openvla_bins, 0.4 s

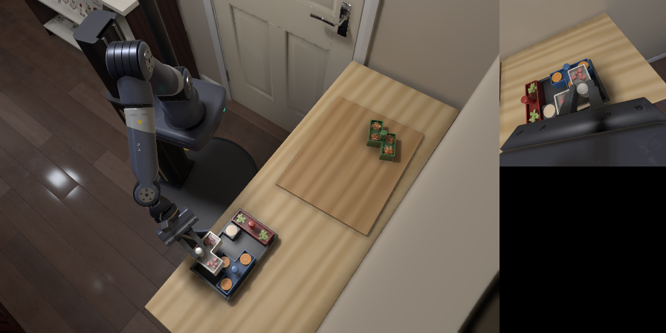R -147 239 1079, 58 77 27, -72 64 -28, 21. Base. Camera 1175, -9 -47 -88

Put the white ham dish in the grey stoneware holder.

125 131 131 128 128 129 0 128 128 128
